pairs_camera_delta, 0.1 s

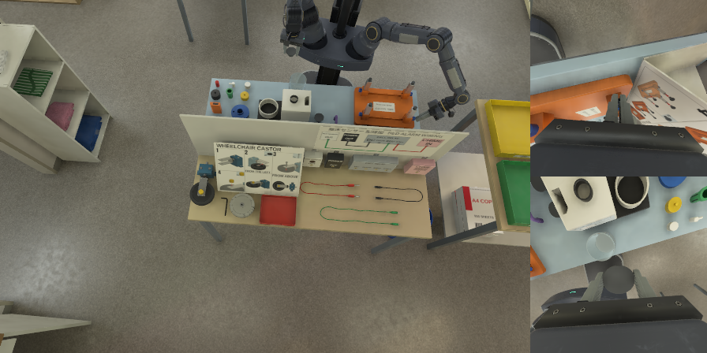R 134 -640 1623, 2 36 93, -96 -26 12, 52. L 838 -317 1733, -72 40 56, -10 75 -66, 2. Base. Camera 1570, -1 -36 -93

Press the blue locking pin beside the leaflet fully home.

R: position x=+0 y=+0 z=+0 rotation rx=-0.1 ry=+0.1 rz=+0.0 grip=-10 | L: position x=-2 y=-1 z=+1 grip=+4
